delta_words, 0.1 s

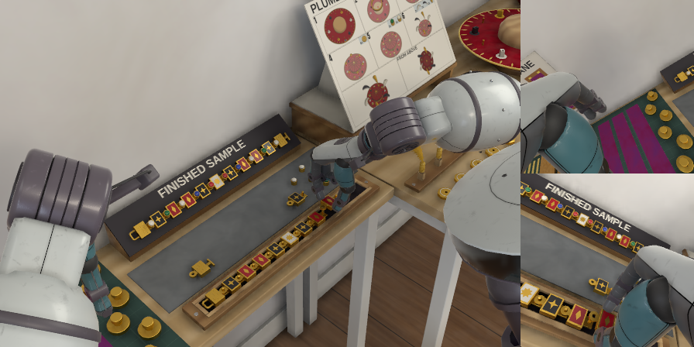R 101 858 935, -8 99 -7, -66 0 76, 13, tips 21 34 153, 23 80 155, 9 55 79. L -281 610 531, 0 100 0, 73 0 -69, 119, tips 22 14 152, 30 -130 154, 6 -130 154. Base. Camera 1689, -3 64 76, 100 5 0

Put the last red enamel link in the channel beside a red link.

R down 1 tipaway 0 close 13t501509498i501492498m500500500 L right 0 B500500500
